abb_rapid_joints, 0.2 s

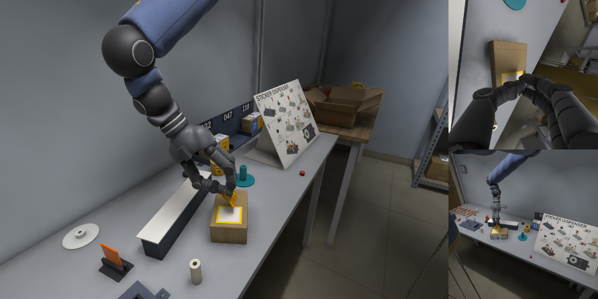R joints 88 16 -124 86 -75 29 -36, 629 -104 129, -54 -11 -83, -82 -16 55, 0, tips 0 -9 176, 15 8 177, -15 8 178. Torso joints 911. Base. Camera 487 318 458, 28 -85 -45, -95 -30 -3
MoveAbsJ [88.4,16.1,-123.8,85.7,-74.8,28.9,-35.6], vmax, fine, tool0;
g_MoveTo 0.0;
Set_thumb [0.0,-8.7,176.1];
Set_index [15.2,7.6,177.4];
Set_middle [-15.2,8.4,177.6];
Set_torso [911.1];
Set_base [0.0,0.0,0.0];

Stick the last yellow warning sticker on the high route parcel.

MoveAbsJ [86.8,14.6,-123.9,84.7,-74.9,29.4,-36.2], vmax, fine, tool0;
Set_thumb [0.0,-6.8,175.1];
Set_index [15.2,5.7,176.5];
Set_middle [-15.2,6.8,177.2];
Set_base [0.0,0.1,0.0];
